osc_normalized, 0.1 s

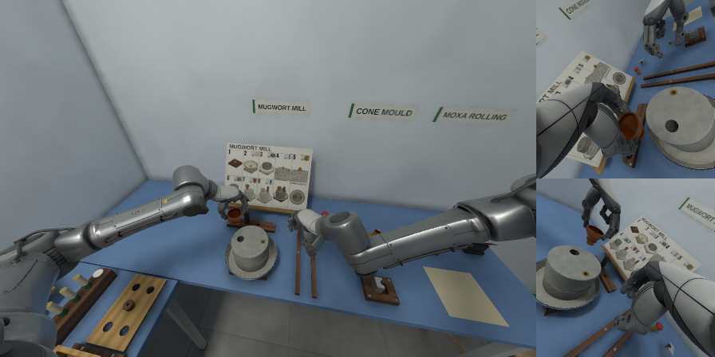R 540 -25 192, 14 10 -98, 81 56 18, 44, tips 14 21 134, 26 81 135, 7 81 135, -10 43 71. L 588 218 209, 9 0 -100, -67 74 -6, 50, tips 13 -16 134, 26 -83 135, 7 -83 135, -11 -46 60. Base. Camera 142 15 717, 80 13 -59, 16 -99 0

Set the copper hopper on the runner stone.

[0.000, 0.000, 0.000, 0.000, 0.000, 0.000, 0.17, 0.000, 0.000, 0.000, 0.000, 0.000, 0.000, 0.000, 0.000, 0.000, 0.000, 0.000, 0.000, -0.090, -0.052, -0.002, 0.000, 0.000, 0.000, 0.31, 0.000, 0.000, 0.000, 0.000, 0.000, 0.000, 0.000, 0.000, 0.000, 0.000, 0.000, 0.000, 0.000, 0.000, 0.000]
